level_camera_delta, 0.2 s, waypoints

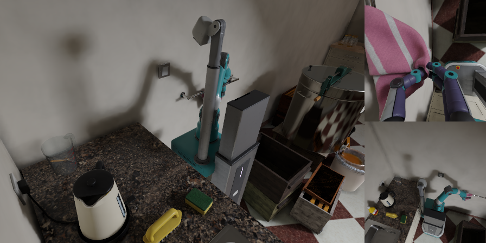R 303 697 1391, 5 91 40, 64 28 -72, 0, tips 0 -4 117, 10 3 121, -10 3 122. Camera 744, 2 56 83, 100 -4 0

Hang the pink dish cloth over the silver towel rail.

R492533509496501495500t500520487i500480488m500480488
